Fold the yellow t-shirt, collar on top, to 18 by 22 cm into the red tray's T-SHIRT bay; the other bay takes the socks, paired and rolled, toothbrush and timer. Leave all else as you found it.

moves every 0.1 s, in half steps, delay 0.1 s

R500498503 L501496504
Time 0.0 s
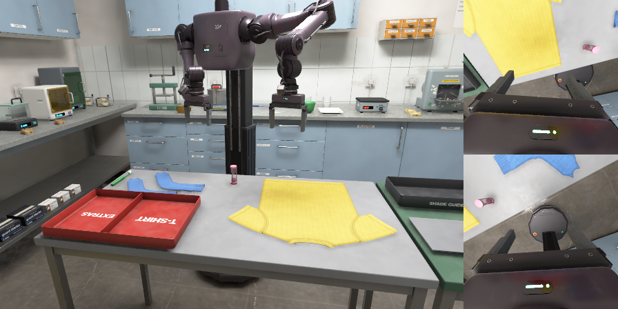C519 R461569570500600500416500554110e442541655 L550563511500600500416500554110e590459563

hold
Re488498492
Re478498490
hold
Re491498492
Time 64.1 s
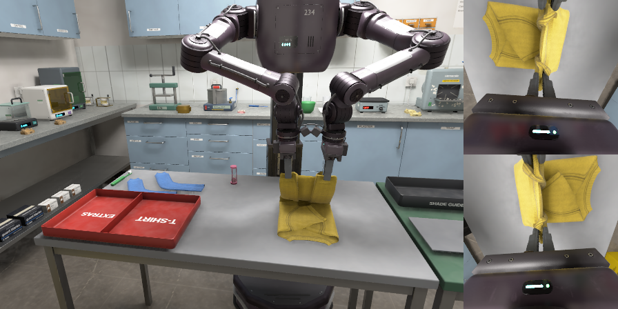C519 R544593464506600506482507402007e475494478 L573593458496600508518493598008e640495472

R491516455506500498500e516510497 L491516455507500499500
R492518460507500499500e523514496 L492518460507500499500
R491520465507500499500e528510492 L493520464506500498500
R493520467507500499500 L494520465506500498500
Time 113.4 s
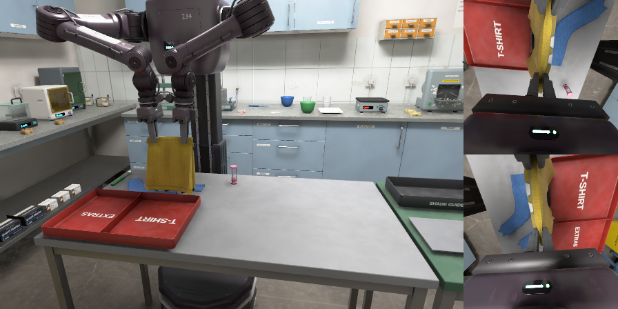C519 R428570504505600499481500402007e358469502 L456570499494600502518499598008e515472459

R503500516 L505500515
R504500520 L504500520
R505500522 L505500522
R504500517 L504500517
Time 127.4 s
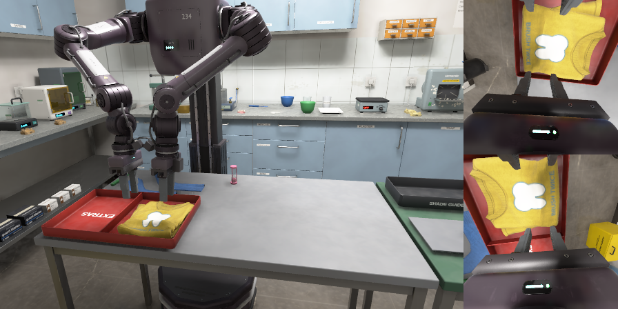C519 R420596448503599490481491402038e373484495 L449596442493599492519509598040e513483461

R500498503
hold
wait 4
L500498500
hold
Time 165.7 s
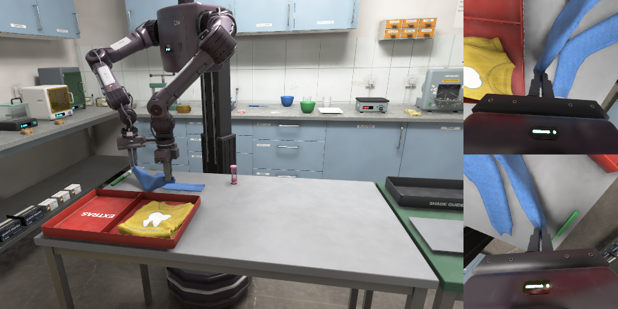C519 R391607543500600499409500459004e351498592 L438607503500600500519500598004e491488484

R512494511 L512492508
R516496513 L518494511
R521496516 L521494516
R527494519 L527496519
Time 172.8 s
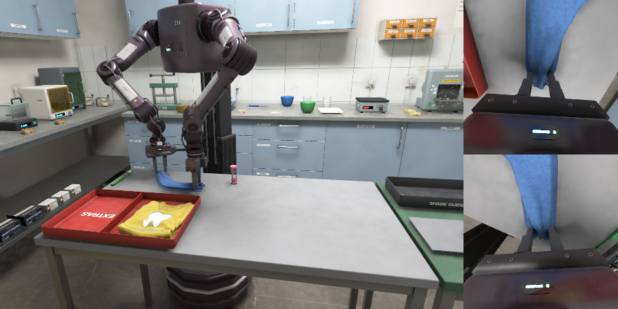C519 R416622558500600500409500459038e361512591 L462622518500600500519500598038e506497489

R498496501 L500496503
R498492501 L500490503
R497486503 L498484501
R494476502 L498478501
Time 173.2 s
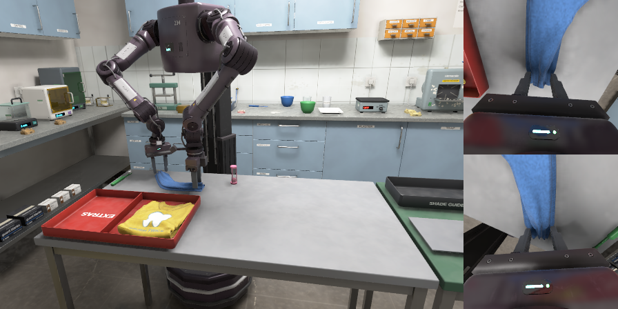C519 R415620557500600500409500459040e360511591 L462620518500600500519499598040e507496488

R493468501 L500470503499500498503
R491464502 L498466504
R488464502 L495466504500500500504
R487466500 L495470504
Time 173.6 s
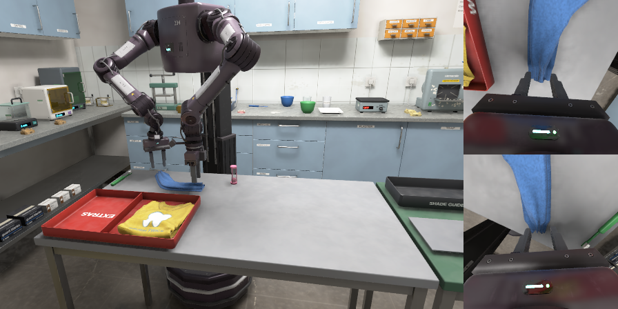C519 R413613557500600500409500459040e357508592 L461613518501600500519500598043e509493488

R487468500e486478499 L495474504
R483472499500502500500e484478500 L491478505498496501500
R476476497500504500500 L487482509500494500500
R469476495500508500500 L480486514500492500500
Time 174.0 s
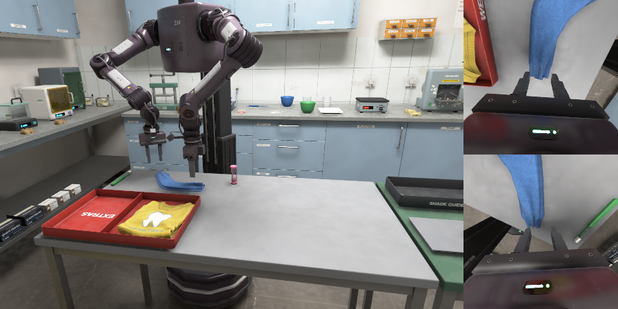C519 R409607556500600500408500461040e353503593 L459609519500600500517500599044e510492487

R459476493500510500500 L474486519500488500500
R453476491500514500500 L468486524500484500500
R446476486500518500500 L464488528500482500500e458512497
R440478485500518500500 L461490528500482500500
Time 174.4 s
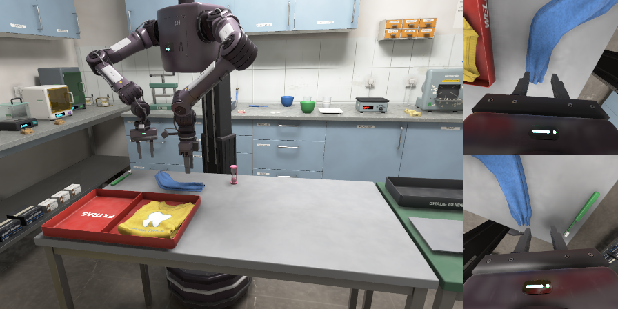C519 R399601553500600500404500471040e348499597 L452606523500600500505500600044e503494487

R436478484500520500500 L459490529499482498500
R435478482500522500500 L459490532499480498500
R435478482500524500500e483476514 L460492534500480500500
R435480482500524500500e485476513 L464494531500484500500
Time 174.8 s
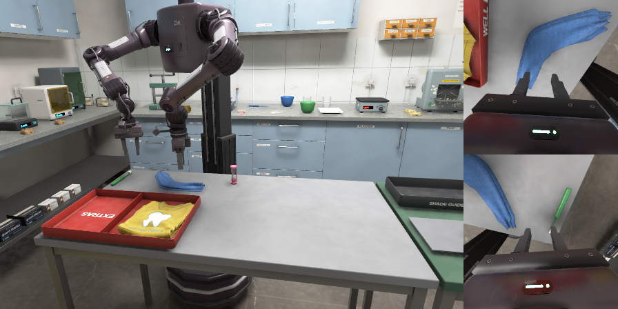C519 R384597549500600500401500487040e343494602 L443604530500600500490500600044e494498488

R435480482498522501500 L465496530500486500500
R438482482500522500500 L466500531498488501500
R440482483500522500500 L468502533498488501500
R447484485500520500500 L466502534497488500500
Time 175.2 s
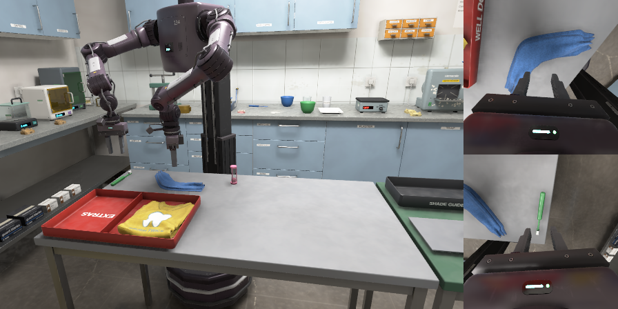C519 R372593545501600500400501503040e341491604 L436604536500600500481500598044e487502489

R451488486500516500500 L466504537497490500500
R458490488500514500500 L466506540496490498500
R467490492500512503500 L465508543496488498500e441522529
R479492494500508503500 L465508543496488498500
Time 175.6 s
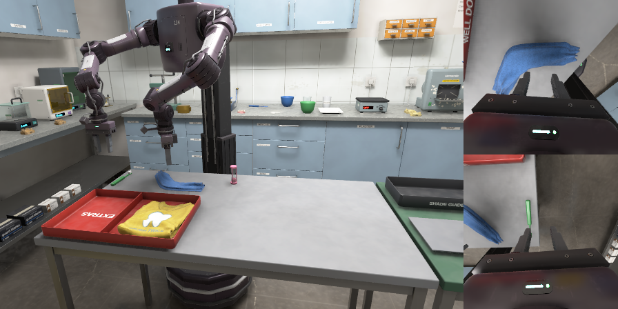C519 R360591542500600500401500516040e340489605 L427606545501600497472503596044e473509496

R487496498500506500500 L467508541494490500500
R496498498 L470510542494490500500
R501498502 L471510540496492498500
L473508536496492498500
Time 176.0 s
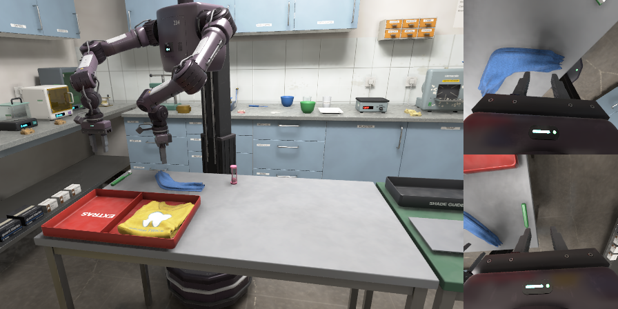C519 R358590541500600500402500519040e340489605 L420608554503600493465507593044e463514505

L476506534497492500500
L481506527497494500500
L485506523497496500500
L490504516497498500500
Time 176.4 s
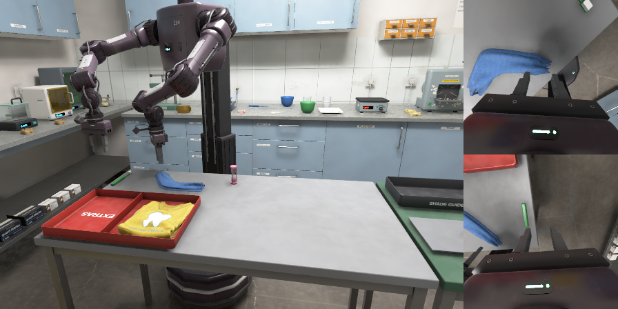C519 R358590541500600500402500519040e340489605 L415610560504600491460510591044e456517512

R503498500 L495502510497498500500
hold
hold
hold
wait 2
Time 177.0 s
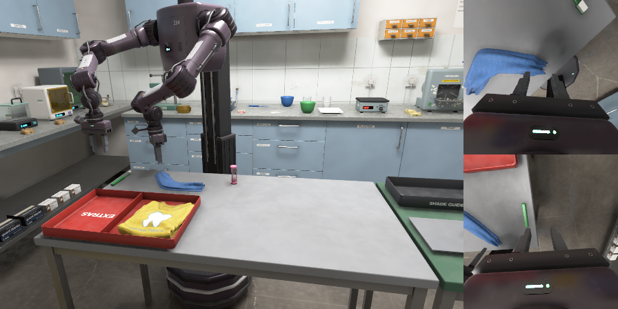C519 R358590541500600500402500519040e340489605 L414610561505599490459511591044e455517514

R504498499 L504500499
R506498498
hold
hold
hold
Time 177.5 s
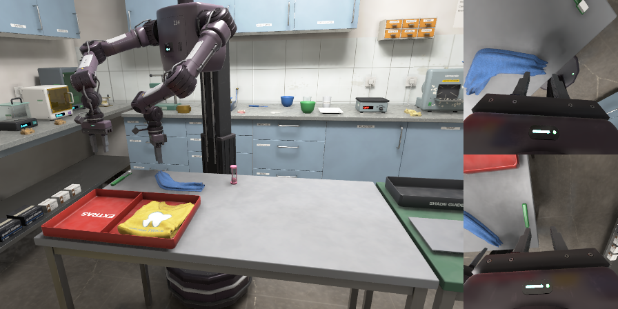C519 R359590541500600500402500519040e340489605 L414610561505599490459511591044e455517514

L504502499
L503508497
L503512497
L506514498e497498497
L505516496
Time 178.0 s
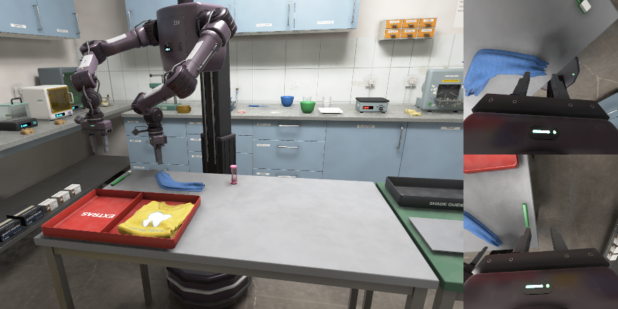C519 R359590541500600500402500519040e340489605 L414612561505599490459511591044e455518514

L502518496
L503518497
L504518499501500502500
L504518499
